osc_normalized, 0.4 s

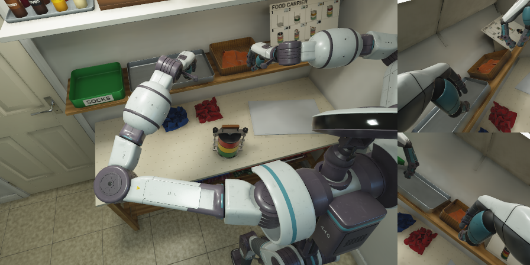R 672 -16 1318, 30 4 -95, 95 12 30, 6, tips 21 45 153, 30 71 155, 6 71 155. L 712 281 1318, 32 -18 -93, -80 48 -36, 22, tips 22 -37 153, 30 -79 155, 6 -80 155. Base. Camera -130 460 2036, 56 -14 -81, -27 -96 -2

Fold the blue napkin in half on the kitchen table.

[0.000, 0.000, 0.000, 0.000, 0.000, 0.000, 0.90, 0.000, 0.000, 0.000, 0.000, 0.000, 0.000, 0.000, 0.000, 0.000, 0.000, 0.000, 0.000, 0.000, 0.000, 0.000, 0.61, 0.000, 0.000, 0.000, 0.000, 0.000, 0.000, 0.000, 0.000, 0.000, -0.108, 0.242, 0.000]
